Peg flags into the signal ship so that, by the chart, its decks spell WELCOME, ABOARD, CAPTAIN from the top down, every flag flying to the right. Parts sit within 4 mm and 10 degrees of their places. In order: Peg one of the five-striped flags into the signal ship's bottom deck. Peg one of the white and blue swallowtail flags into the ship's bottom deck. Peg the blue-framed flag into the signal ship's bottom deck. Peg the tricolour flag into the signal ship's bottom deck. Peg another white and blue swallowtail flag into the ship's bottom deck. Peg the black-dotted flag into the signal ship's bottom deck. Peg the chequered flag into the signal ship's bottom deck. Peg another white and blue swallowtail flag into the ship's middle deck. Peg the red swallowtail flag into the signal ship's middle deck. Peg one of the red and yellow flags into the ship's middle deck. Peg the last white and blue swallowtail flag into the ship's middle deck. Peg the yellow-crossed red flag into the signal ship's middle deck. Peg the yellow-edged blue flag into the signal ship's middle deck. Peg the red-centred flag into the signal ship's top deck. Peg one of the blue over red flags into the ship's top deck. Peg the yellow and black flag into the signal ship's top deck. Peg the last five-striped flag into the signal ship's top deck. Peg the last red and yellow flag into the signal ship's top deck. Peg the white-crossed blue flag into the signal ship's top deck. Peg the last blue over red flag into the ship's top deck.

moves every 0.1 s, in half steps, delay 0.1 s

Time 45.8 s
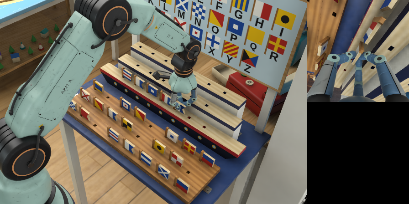C544 R529719477503600504568495573006t500486646i506507644m493507644e474605430

R500470500t500489500i514505501m486505501
R500468500i513505502m487504502
R499472498t500495501i509503502m491503502
R494482487
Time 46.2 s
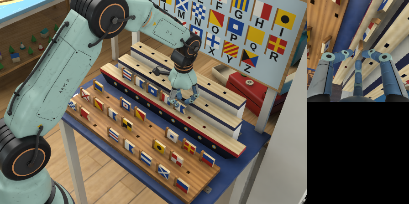C544 R528714477503600504568495573029t500476646i518511645m482512645e472603428

R487496471
R476506442502498501500m499500501
R465512419504498501500
R459514406504498501500
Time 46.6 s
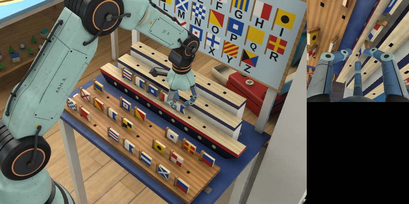C544 R524713468503600506568494573035t500475647i522512646m478513646e468596422

R456516405503498503500
R458518404503498503500
R460520410502498501500
R469520434502498501500
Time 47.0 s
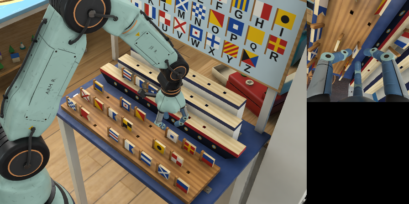C544 R516717450502600509567492574035t500475647i522512646m478513647e464591415

R481518460
R492518481
R498518494
R500514500
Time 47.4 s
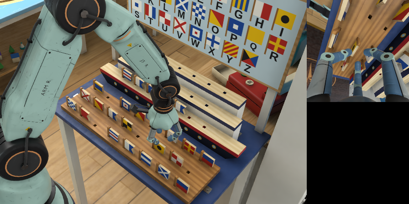C544 R512721440502599510566491575035t500475647i522512646m478513647e463589412

R501508502
R501504502
hold
hold
